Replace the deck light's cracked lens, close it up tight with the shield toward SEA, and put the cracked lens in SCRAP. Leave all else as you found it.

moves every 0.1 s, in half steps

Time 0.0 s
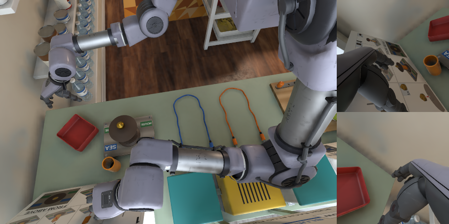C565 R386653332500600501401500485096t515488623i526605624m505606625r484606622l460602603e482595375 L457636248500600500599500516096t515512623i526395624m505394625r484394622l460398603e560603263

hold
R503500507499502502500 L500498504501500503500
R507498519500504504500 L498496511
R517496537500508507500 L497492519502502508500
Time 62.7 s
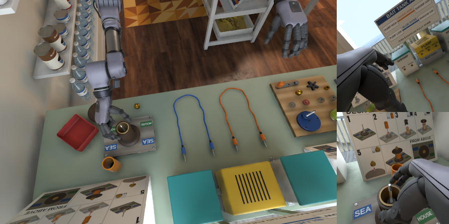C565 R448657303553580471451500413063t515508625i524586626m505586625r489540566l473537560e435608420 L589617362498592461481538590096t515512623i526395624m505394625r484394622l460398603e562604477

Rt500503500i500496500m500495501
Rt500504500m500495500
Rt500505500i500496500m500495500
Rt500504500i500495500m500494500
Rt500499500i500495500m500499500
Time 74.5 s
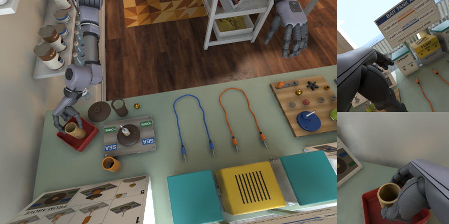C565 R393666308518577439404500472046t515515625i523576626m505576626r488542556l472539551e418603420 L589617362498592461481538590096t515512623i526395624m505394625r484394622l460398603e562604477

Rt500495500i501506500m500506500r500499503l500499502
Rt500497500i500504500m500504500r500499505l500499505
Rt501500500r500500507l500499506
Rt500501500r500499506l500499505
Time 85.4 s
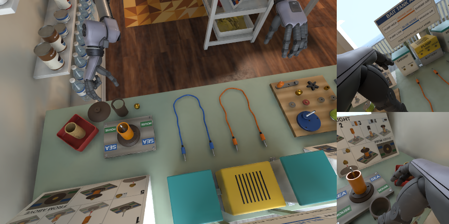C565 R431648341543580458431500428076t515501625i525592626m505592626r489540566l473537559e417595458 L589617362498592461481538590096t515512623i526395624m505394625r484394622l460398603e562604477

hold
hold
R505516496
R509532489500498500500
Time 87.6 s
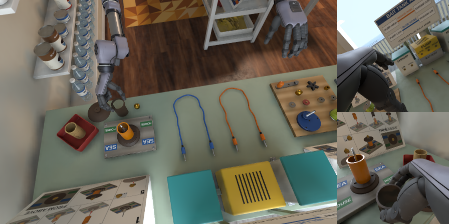C565 R437665335544580459432500426055t515510625i524580626m505581625r489540566l473538560e430603450 L589617362498592461481538590096t515512623i526395624m505394625r484394622l460398603e562604477

Rt500502500i500499500
Rt501509499i500498499m500497500r500500499l500500499
Rt501515498i500495499m500494499r500500497l500500497
Rt501516498i499492499m500493499
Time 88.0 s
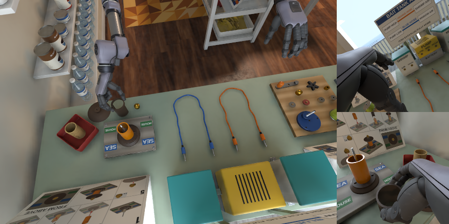C565 R437665335544580459432500426052t515513624i524580625m505580625r489540564l473538558e430603450 L589617362498592461481538590096t515512623i526395624m505394625r484394622l460398603e562604477

Rm500492499r500500497l500500497
Rt501515498i499490499m500491499r500500497l500500498
Rr500500497l500500498
Rt501516498r500500497l500500498
R500496500
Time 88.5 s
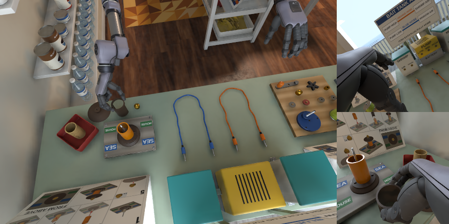C565 R437665335544580459432500426051t515513624i523579625m505579625r489540560l473538555e430603450 L589617362498592461481538590096t515512623i526395624m505394625r484394622l460398603e562604477

R500480500r500501497l500501498
R500456500500498500500
R498428499500496500500
R499406497500496500500r500501499l500501498
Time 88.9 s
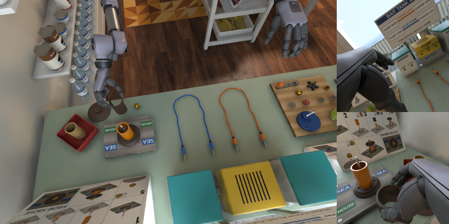C565 R437656335545580460433500425051t514513624i523579625m505579625r488541557l473538553e426602453 L589617362498592461481538590096t515512623i526395624m505394625r484394622l460398603e562604477

R502394497500494500500
R503388492500492500500
R507398478500492500500r500501499l500501499
R515416457500490500500
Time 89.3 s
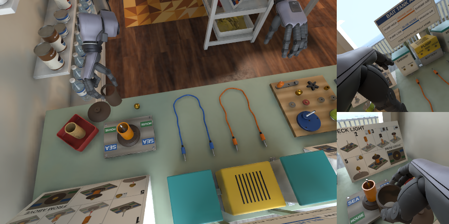C565 R437634333547580462437500422051t514513624i523579625m505579625r488542557l472539551e416598452 L588617362498592461481538590096t515512623i526395624m505394625r484394622l460398603e562604477

R527440432500486500500
R531468413500484500500
R533490403500486500500
R535498399500486500500
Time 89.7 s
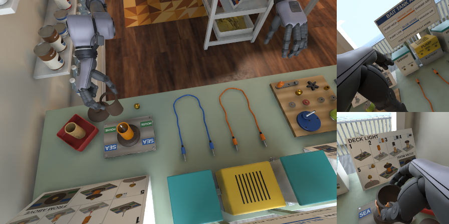C565 R444626316550580467446500416051t514513624i523579625m505579625r488543556l472540550e420604432 L589617362498592461481538590096t515512623i526395624m505394625r484394622l460398603e562604477

R530502419500488500500
R519504444500492500500
R508504472
R503502492
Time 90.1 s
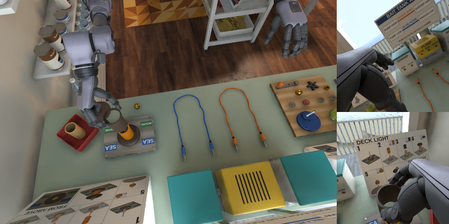C565 R448626303553580471451500413051t514513624i523579625m505579625r488543556l472540550e427606419 L589617362498592460481538590096t515512623i526395624m505394625r484394622l460398603e562604477

hold
hold
R499522502
R499546502
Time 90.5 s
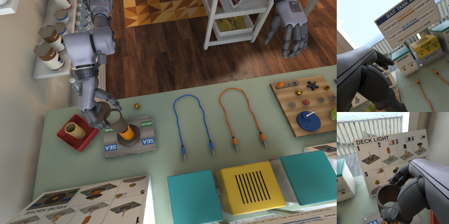C565 R448628303552580471451500413051t514513624i523579625m505579625r488543556l472540550e428606419 L589617362498592461481538590096t515512623i526395624m505394625r484394622l460398603e562604477

R499572502
R500584500
R499580502
R498564503
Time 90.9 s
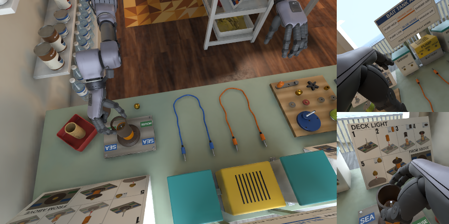C565 R448645303553580471451500413051t514513624i523579625m505579625r488543556l472540550e432607421 L589617362498592461481538590096t515512623i526395624m505394625r484394622l460398603e562604477

R498548503
R500538504
R501522503
hold
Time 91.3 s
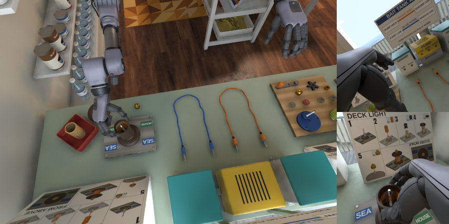C565 R448653304553580471451500413051t514513624i523579625m505579625r488543556l472540550e434608421 L589617362498592461481538590096t515512623i526395624m505394625r484394622l460398603e562604477

Rt503516498m500491497
hold
hold
R500504500
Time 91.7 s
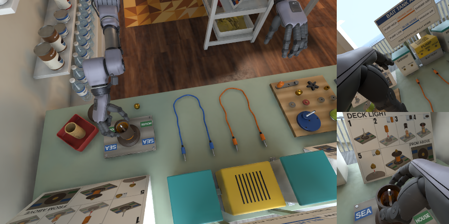C565 R448653304552580471451500413051t516513624i523579625m505578624r488543556l472540550e434608421 L589617362498592461481538590096t515512623i526395624m505394625r484394622l460398603e562604477

R500508500
R500510500t500517498m500492498
R500508500
R500508500
